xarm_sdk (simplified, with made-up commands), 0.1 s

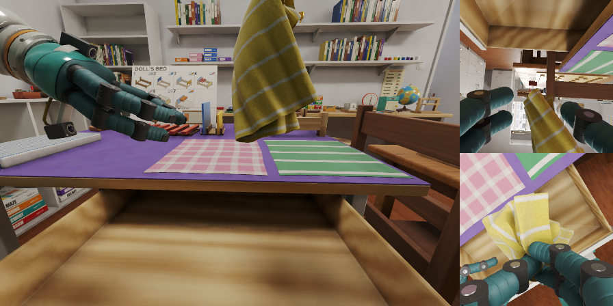R 465 -37 1069, -1 0 -100, -54 -84 0, 0, tips 0 -4 146, 12 2 147, -12 5 147. L 416 94 904, 1 -90 -43, 100 1 0, 41, tips 0 30 146, 12 -28 147, -12 -29 147. Base. Head 3 17. Camera 186 5 934, 95 5 -30, 5 -100 0
right.set_servo_cartesian([465.4, -37.5, 1069.4, 179.8, 0.3, -32.7])
right.set_gripper_position(0)
right.move_thumb(0.0, -4.3, 146.0)
right.move_index(11.5, 1.6, 146.8)
right.move_middle(-11.5, 4.8, 147.0)
left.set_servo_cartesian([416.4, 93.7, 904.3, -179.6, 64.8, 90.9])
left.set_gripper_position(274)
left.move_thumb(0.0, 29.6, 145.6)
left.move_index(11.5, -27.8, 147.0)
left.move_middle(-11.5, -28.6, 147.1)
base.move(0.0, 0.0, 0.0)
head.move(2.9, 17.2)

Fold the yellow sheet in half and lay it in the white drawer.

right.set_servo_cartesian([465.4, -37.4, 1069.5, 179.8, 0.3, -32.6])
right.move_thumb(0.0, 24.0, 127.0)
right.move_index(11.5, -20.2, 134.0)
right.move_middle(-11.5, -17.8, 134.8)
left.set_gripper_position(272)
left.move_thumb(0.0, 29.9, 145.9)
left.move_index(11.5, -27.6, 147.0)
left.move_middle(-11.5, -28.4, 147.1)
base.move(0.0, 0.1, 0.0)
